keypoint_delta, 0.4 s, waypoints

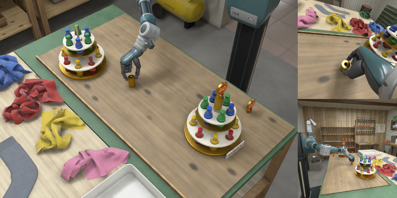R -81 1131 1169, 8 94 -33, -98 0 -22, 14, tips 15 26 124, 15 67 125, 6 44 73, -10 40 65, -21 39 58. Base. Camera 1193, 0 74 67, 100 0 0

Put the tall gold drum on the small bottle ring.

R489474507486500497514500503t501512498i501490497m501500496r500500496l501501496 B500500500
